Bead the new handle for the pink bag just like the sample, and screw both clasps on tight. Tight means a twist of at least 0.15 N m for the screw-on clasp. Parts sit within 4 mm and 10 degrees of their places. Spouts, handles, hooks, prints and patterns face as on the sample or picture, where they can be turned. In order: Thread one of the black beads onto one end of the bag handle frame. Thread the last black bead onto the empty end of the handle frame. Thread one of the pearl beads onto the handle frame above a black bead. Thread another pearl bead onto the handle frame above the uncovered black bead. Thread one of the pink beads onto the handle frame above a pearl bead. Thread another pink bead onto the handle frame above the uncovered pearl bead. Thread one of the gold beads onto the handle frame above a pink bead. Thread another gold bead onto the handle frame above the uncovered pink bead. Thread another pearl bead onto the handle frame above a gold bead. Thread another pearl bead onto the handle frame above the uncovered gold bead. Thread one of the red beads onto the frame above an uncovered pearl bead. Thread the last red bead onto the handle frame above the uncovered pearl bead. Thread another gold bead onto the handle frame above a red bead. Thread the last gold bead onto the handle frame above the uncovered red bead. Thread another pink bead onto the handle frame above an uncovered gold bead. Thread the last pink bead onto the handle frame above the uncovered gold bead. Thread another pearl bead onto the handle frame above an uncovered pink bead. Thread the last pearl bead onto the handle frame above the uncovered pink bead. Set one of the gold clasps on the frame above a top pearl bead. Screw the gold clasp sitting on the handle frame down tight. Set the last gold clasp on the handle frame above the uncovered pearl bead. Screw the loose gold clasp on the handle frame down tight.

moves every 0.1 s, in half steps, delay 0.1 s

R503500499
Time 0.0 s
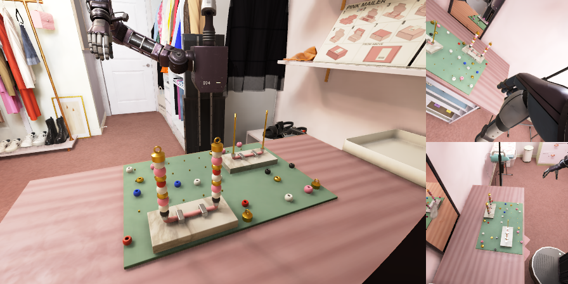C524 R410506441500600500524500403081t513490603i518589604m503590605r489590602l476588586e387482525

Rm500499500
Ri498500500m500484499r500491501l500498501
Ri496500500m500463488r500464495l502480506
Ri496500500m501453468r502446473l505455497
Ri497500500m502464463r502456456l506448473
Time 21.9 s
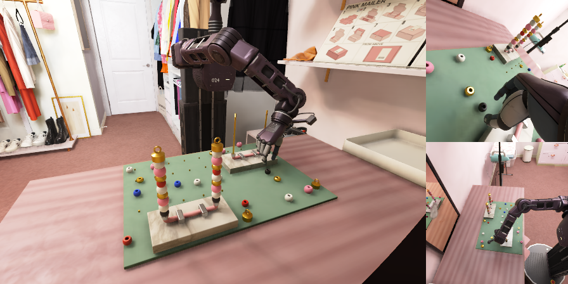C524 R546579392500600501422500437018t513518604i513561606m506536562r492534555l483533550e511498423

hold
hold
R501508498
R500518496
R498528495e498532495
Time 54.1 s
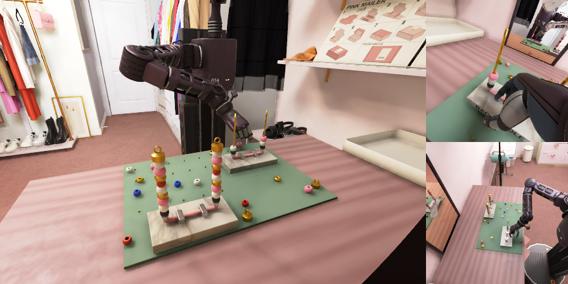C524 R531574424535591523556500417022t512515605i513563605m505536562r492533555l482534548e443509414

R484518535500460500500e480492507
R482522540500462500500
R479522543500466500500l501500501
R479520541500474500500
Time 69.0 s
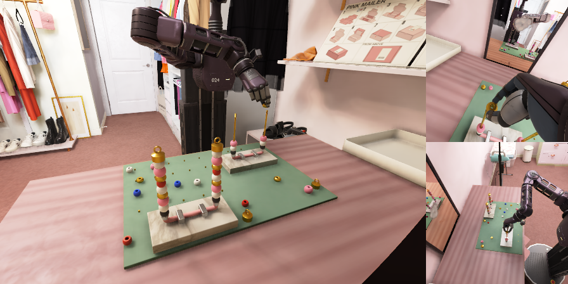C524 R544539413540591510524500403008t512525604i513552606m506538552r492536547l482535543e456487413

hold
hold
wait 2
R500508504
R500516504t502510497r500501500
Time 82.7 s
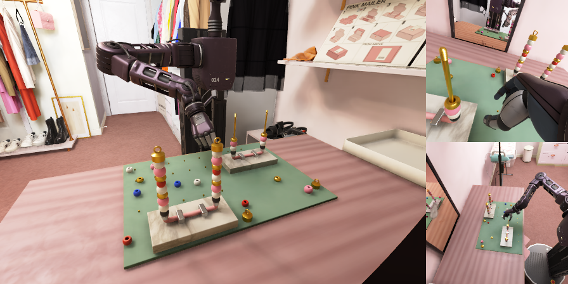C524 R501571391542591502505500400020t513516605i513562606m505536562r492535554l482533549e419508427

R433538446499538502500e493510508
R438536450500536500500r500499501
R448532458500532500500
R460524469499526502500
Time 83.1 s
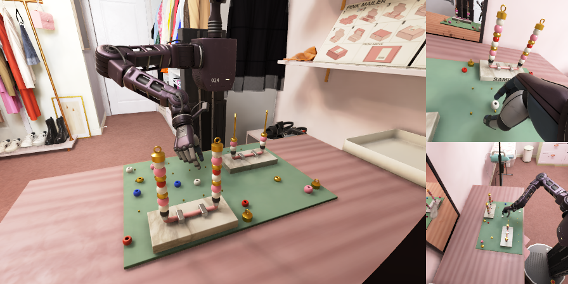C524 R489578380541591492480501402020t513516605i513562606m505536562r492534555l482533550e418510428

R472516478499518502500
R487506489
hold
hold
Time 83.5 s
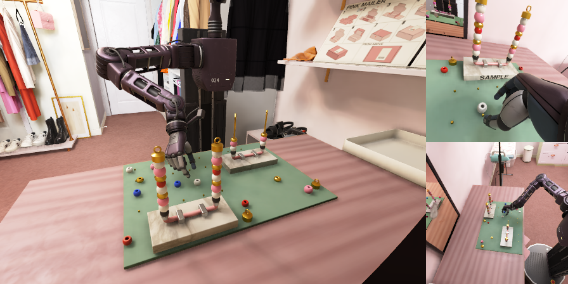C524 R485580377540591489473500404020t513516605i513562606m505536562r492534555l482533550e418511428

R501500503
hold
R504502500
R512508496
R518518492
R521526491
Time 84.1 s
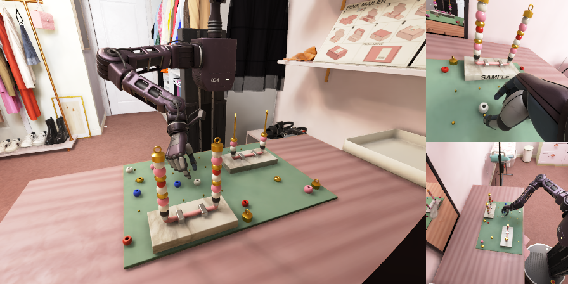C524 R487582376540591489473500404020t513516605i513562606m505536562r492534555l482533550e420512427

R518530492
R515528495
R507520498
R504508500
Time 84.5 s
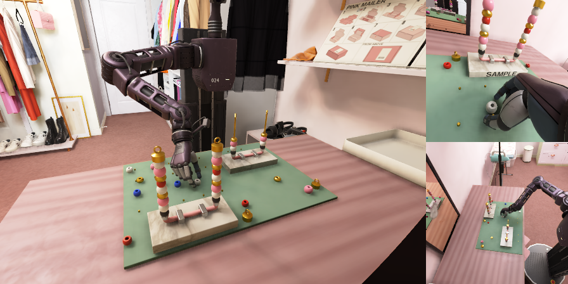C524 R489588374540591489473500404020t513516605i513562606m505536562r492534555l482533550e423515425

hold
hold
Rt500505500i500494500
R501498503
Rt500505500i500494500
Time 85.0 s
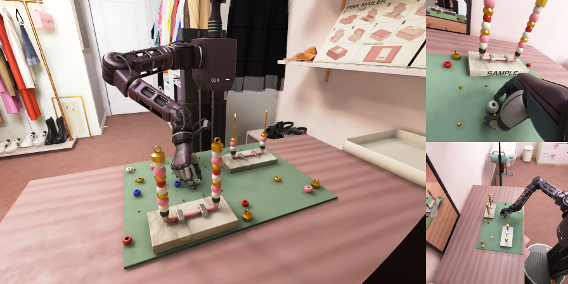C524 R489588374540591489473500404017t513518605i513559606m505536562r492534555l482533550e424515424

Rt500505500i500494500
Rt500504500i500494500
Rt500504500i500494500
Rt500502499i500496499
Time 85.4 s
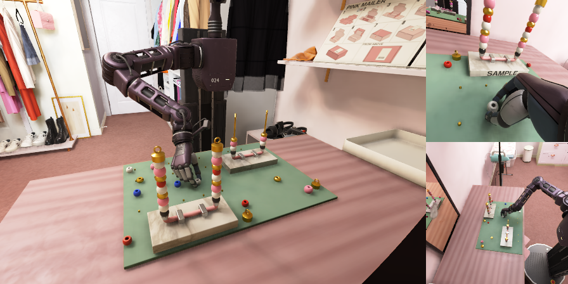C524 R489588374540591489473500404010t513523605i513554606m505536562r492534555l482533550e424515424

Rt500507498i501492497m500500499r500500499l500500499
Rt500510497i501490496m500500497r500500497l501500498
R502496501i501491497
R501492503t501511497m500500497l501501498
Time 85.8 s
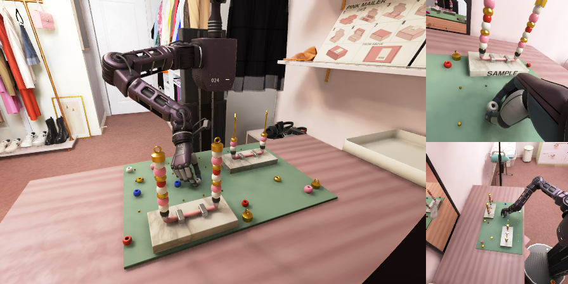C524 R489588374540591489473500404009t513523604i513552605m506536560r492534554l482533548e424515424

R503478503m500500497r500500498l501500498e497488501
R510462506498498499500t501510498i501491498r500500498l500500498e496476500
R528440511498492499500e498474499
R547426518500486500500i502490497m500500497r500500498l500500498e499470497
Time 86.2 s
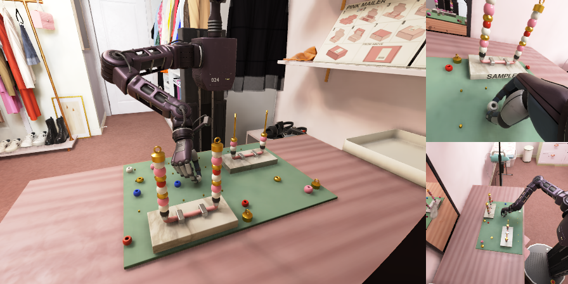C524 R490584374540591489473500404008t512524604i513552605m506537557r492534551l483533546e423513424

R566416524500480500500e511464489
R580416527500476500500
R584416527500472500500t502510497i501491497m500501498r500501498l500501499
R584416527500470500500
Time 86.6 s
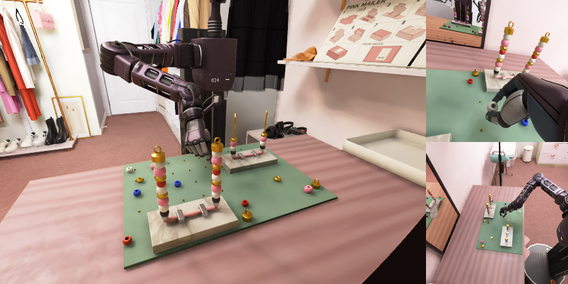C524 R504567379542591494487500401008t512523605i514552606m506537554r492533550l482533545e427505421

R582418532500470500500
R580422542500472500500e539456483
R575428555500476500500e543456485
R573434565500480500500r499501499l500501499e544458485
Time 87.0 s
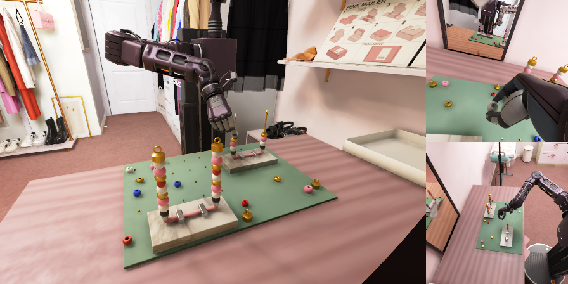C524 R520550387542591503507500400009t513524604i513552606m506538553r492534548l482534544e435496418

R573444576500482500500e549464485
R576456581500484500500e560468483
R576472581502486501500e569474482
R571486575500490500500e573480484
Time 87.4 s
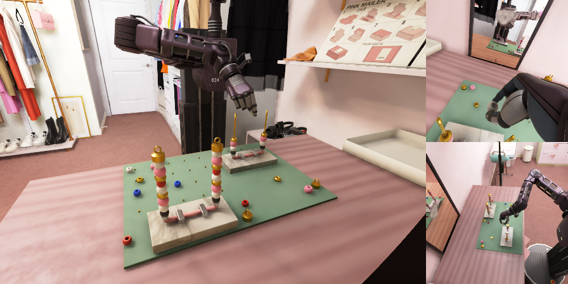C524 R535540402541591507519499402009t513524604i513552605m506538553r491535547l482535543e447489414

R556496561500492500500
R538502541
R520502521
R507502509501498498500
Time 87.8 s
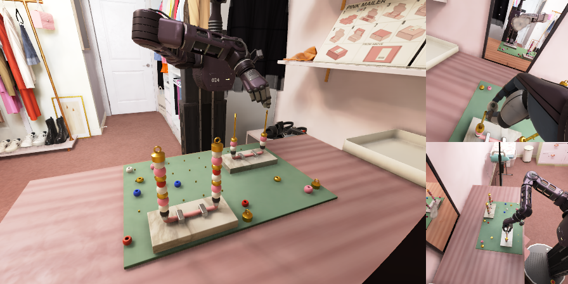C524 R545540413540591510524500403009t513524604i513552605m506538553r491535547l482535543e457488413

R501500503
hold
hold
R504506501
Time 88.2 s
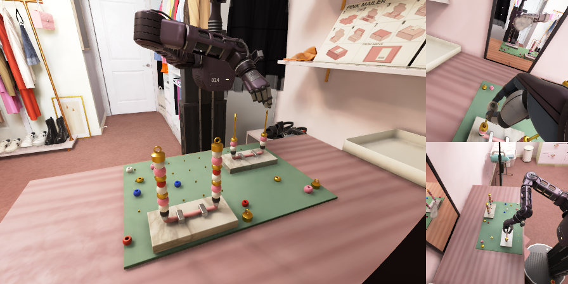C524 R545540413541591510525500403009t513524604i513552605m506538553r491535547l482535543e457488413

R504514500
R504522501
R501528503
R501542503
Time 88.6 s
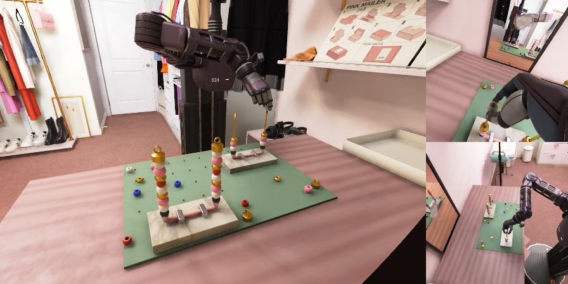C524 R545542413541591510524500403009t513524604i513552605m506538553r491535547l482535543e458490412

R501556503e507532494
R501570503e511540494
R501572503
R501560503
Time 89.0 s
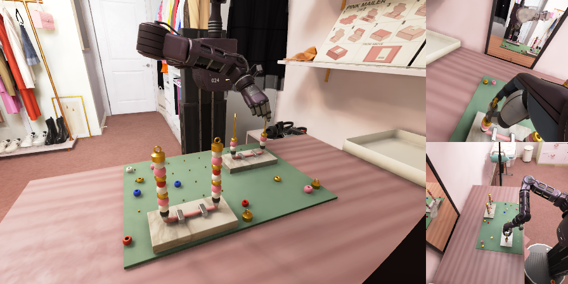C524 R545555413541591510525500403009t513524604i513552605m506538553r491535547l482535543e459499411

R500540500
R502520501
hold
R501500503
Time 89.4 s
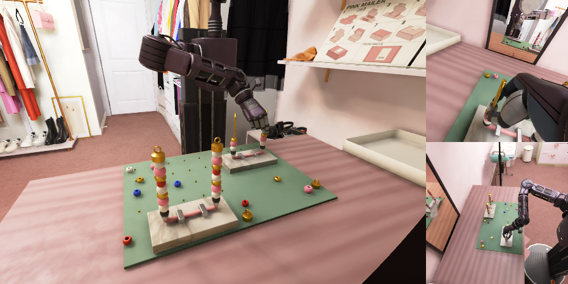C524 R545562413541591510525500403009t513524604i513552605m506538553r491535547l482535543e460504410

hold
hold
R499500502t501505499i500495499
Rt500499500i500499500
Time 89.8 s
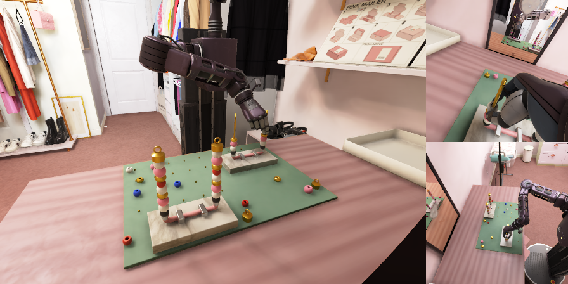C524 R545562413541591510525500403009t513524604i513552605m506538553r491535547l482535543e460504410

R499502502t500498500i500502500
R497500501t500496500i500504500
R494486498t500493500i500510500m500500502r500500501l500500501
R490468494500502500500m500499504l500500503
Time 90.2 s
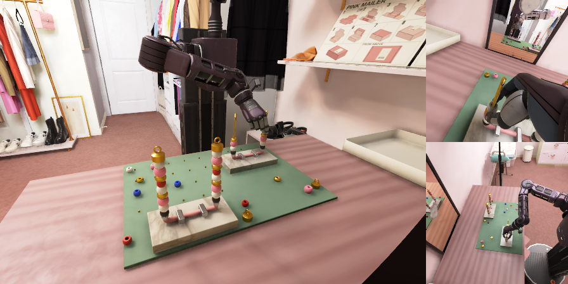C524 R545562413541591510524500403012t513521604i513554606m506538553r491535547l482535543e459504410

R477446476500504500500t500497500i500505499m500500505r500499505l500498504e467458508
R461434457499506502500m500500505r500499504l500499502e443450514
R446438436499508502500t500501500m500500505l501498503e427456521
R436452421500510500500r500500502l501499503e421476525
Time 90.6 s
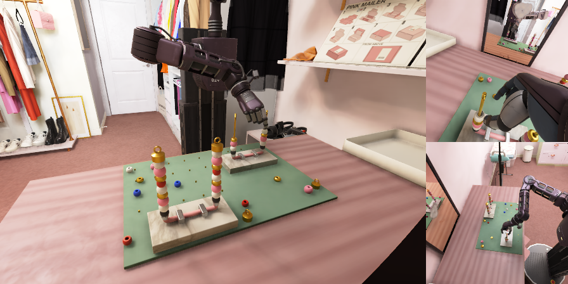C524 R539552406541591509522500402021t513516604i513562605m506537559r491534552l481534546e449495413

R430474416500510500500m500500503e425490526
R423492418500512500500r500500502e429500528
R414514430500514500500r500500502l500500501
R408532444500514500500
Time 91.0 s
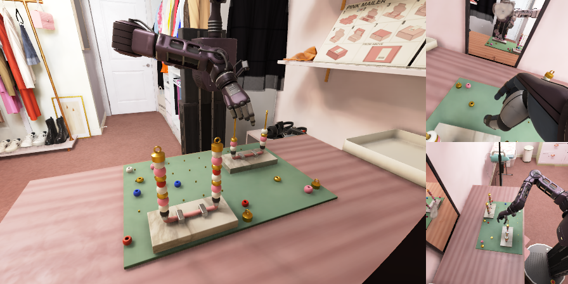C524 R524547389542591506514500401020t513517604i513562605m506537562r491534554l482533549e434495418

R402550464499512502500
R402558476497510501500r500500501
R401564489500510500500
R400564493500508500500e438530549
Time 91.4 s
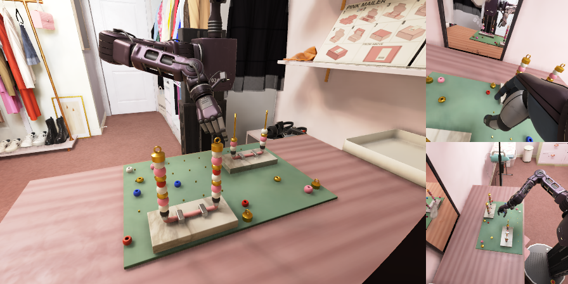C524 R504558381542591502506500400020t513517604i513562605m506537562r491534555l482533550e420503426

R399560495499506502500e440522554
R398558492499506502500e446520554
R397556489500506500500e452520552
R397552488
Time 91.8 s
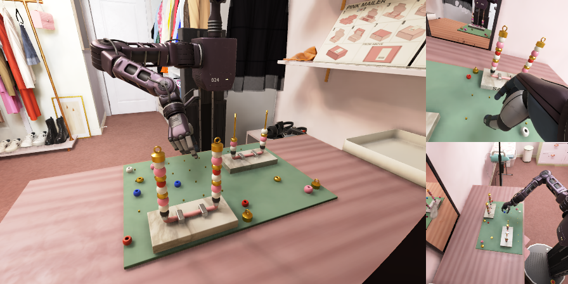C524 R483570379542591501501500400020t513517604i513562605m506537562r491534555l482533550e409507437

R400546487500504500500
R406538482
R427528484499504502500
R452516485
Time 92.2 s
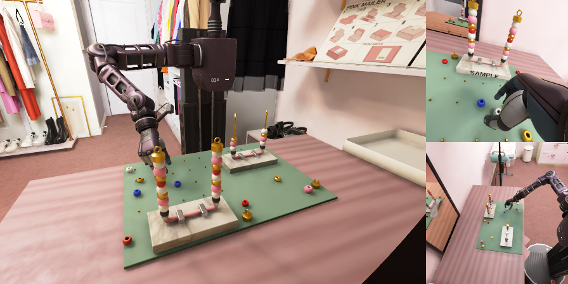C524 R463579376542591500499500400020t513517604i513562605m506537562r491534555l482533550e404509444

R478506491
R493502497
hold
hold
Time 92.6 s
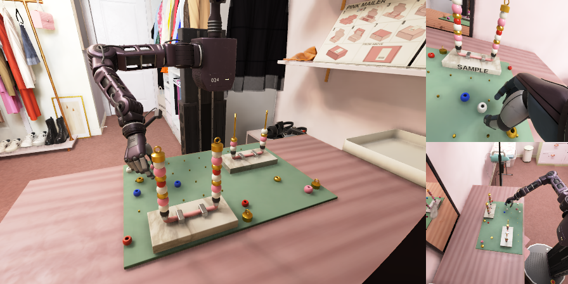C524 R459580374542591499498500400020t513517604i513562605m506537562r491534555l482533550e403509444

hold
R509506499
R518514498
R523522496
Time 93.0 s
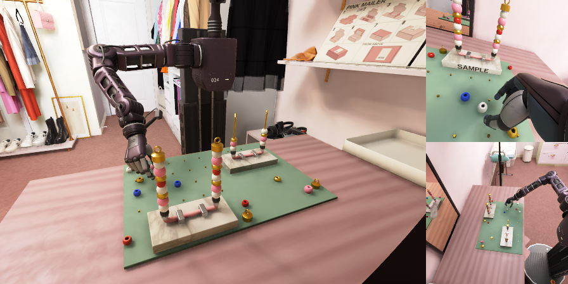C524 R460582374542591499498500400020t513517604i513562605m506537562r491534555l482533550e405509443

R524528494
R519528497
R512524498
R506514500
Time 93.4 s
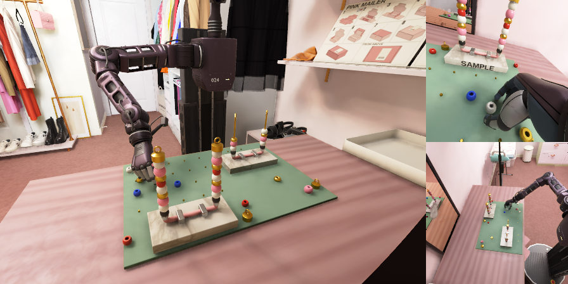C524 R463587373542591499498500400020t513517604i513562605m506537562r491534555l482533550e408511439

hold
hold
hold
Rt500505500i500497500
hold
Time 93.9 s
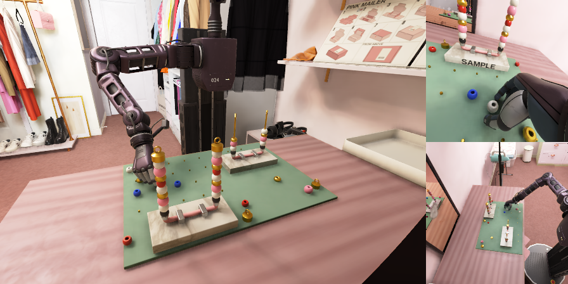C524 R464588373542591499498500400019t513518604i513561605m506537562r491534555l482533550e408511438

Ri500497500
Rt500504500i500497500
Rt500504500i500497500
Rt500504500i500497500
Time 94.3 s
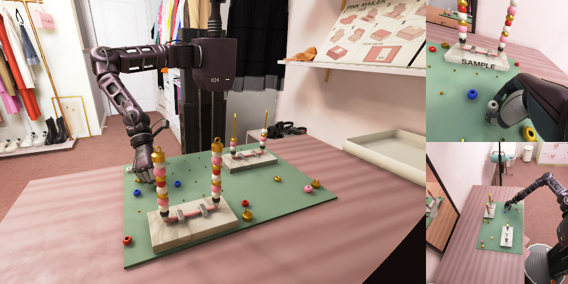C524 R464588373542591499498500400012t513523604i513557605m506537562r491534555l482533550e408511438

Rt500504500i500497500
Rt500504500i500497500
Rt500502500i500499500
Rt500506498i501494499m500500498r500500498l501500499
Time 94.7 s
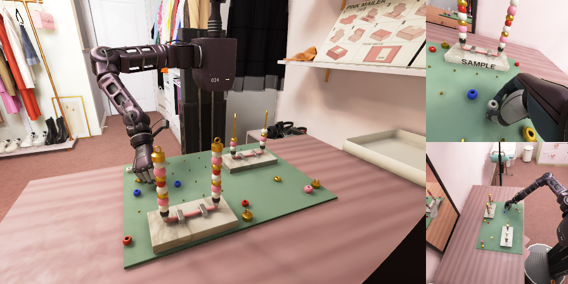C524 R464588373542591499498500400009t513526605i513556605m506537562r491534555l482533550e408511438

Rt500508497i501492498m500500497l501500498
Rr500500497
Rt500508498i501491498m500500497l501500498
R502496501r500500498l501500498
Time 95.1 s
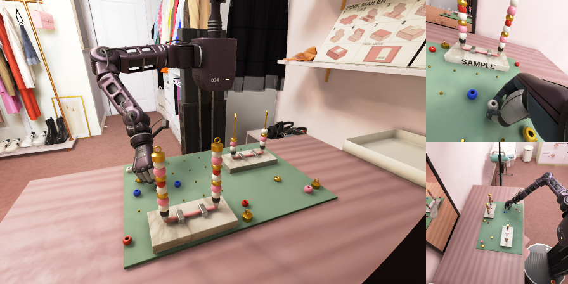C524 R464588373542591499498500400007t513527604i513555605m506537559r491534553l482533548e408511438

R503486503t501508498m500500497r500500498
R505474504r500500498l500500498
R513458510500498500500t501506499i501495499m500500497r500500498l500500498
R530440516500494500500t500504499i500497499r500501498l500501499
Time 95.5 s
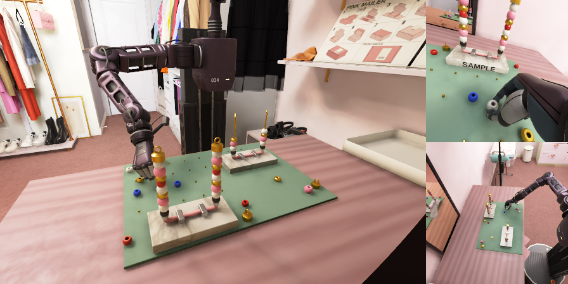C524 R465583374542591499499500400007t513526604i513555605m506537556r492534551l482533545e407510440

R548430525500488500500i500496499m500500499r500501499
R562428533500484500500m500500501r500501500
R573430539500480500500t501504499
R576432541500478500500t501505499i501494499
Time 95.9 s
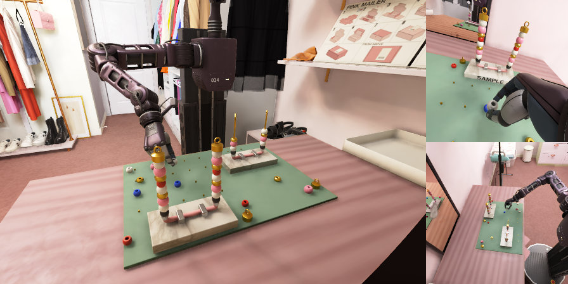C524 R476569380541591503509500400008t513526604i512556605m506537556r492535550l482534545e406507441

R578432541501476498500t501506498i501493498
R578432541501476498500t500507498m500500499r500501499
R576432541500478500500t500508498i501492498l500501499
R577432539500480500500t501509498m500500498r500501498e526472472
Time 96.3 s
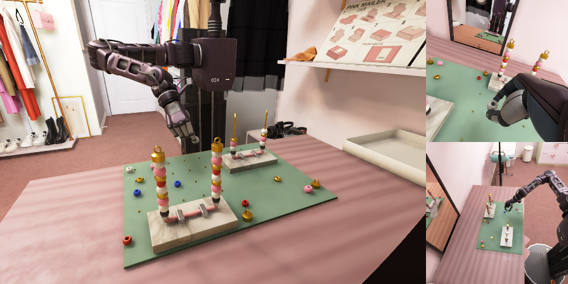C524 R491556388541591510524500403007t513526604i513555605m506537555r492535549l482534545e408505438

R579434540500482500500m500500498l500501499
R583436541500484500500i501491498r500501498l500501499
R582446543500486500500
R581454540500488500500
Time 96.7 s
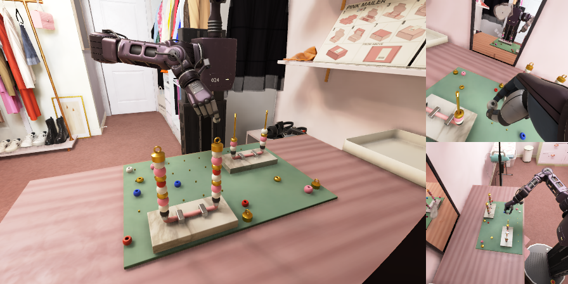C524 R507543396539591514535500406007t513527604i512555605m506537554r492536547l482535543e416498430

R569470533501490498500
R551488524501492498500e537480476
R532498517
R514500508500498500500t500505498i501494498
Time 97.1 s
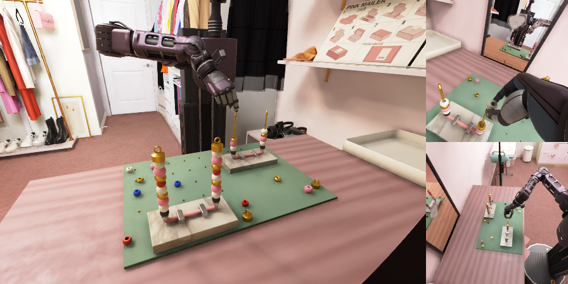C524 R517540402539591517540500408007t513527604i513555605m506537553r492536547l482535543e424494425

Rt500504499i501496499m499500501r500499501l500499501
Rm499500502r500499502
Rm500500503r500499503l500499502
hold
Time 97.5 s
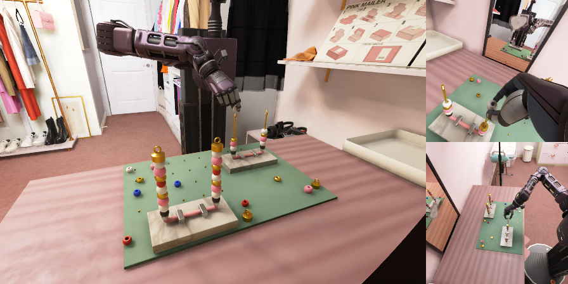C524 R518540402539591517540500409008t513526605i513555605m505537555r492535549l482534544e424494424

hold
R500506504
R498512506
R499520504
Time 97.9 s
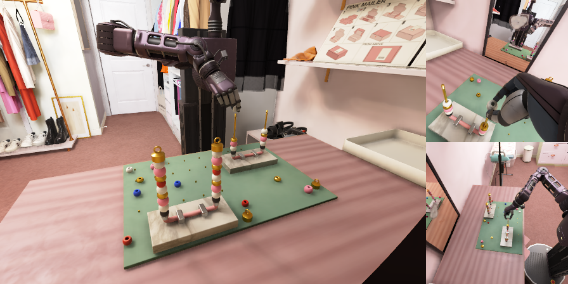C524 R517541402539591517540500409008t513526605i513555605m506537556r492535550l482534545e424494425

R501526503
R501542503
R501556503
R502568501
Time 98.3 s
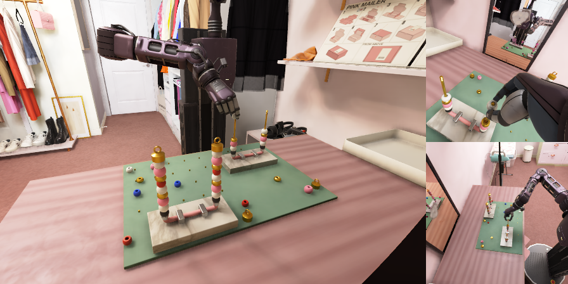C524 R517549402538591517540500409008t513526605i513555605m506537556r492535550l482534545e424498424

R502572501
R501558503
R501540503
R501520503
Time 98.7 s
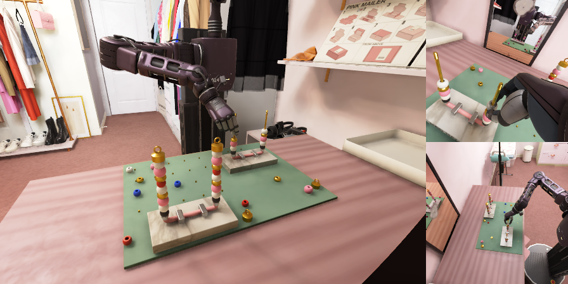C524 R517561402539591517541500409008t513526605i513555605m506537556r492535550l482534545e425504422

hold
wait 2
Rt500502499i500498499
R500500500t501500500i500499500
R500502500t500498500i500502500
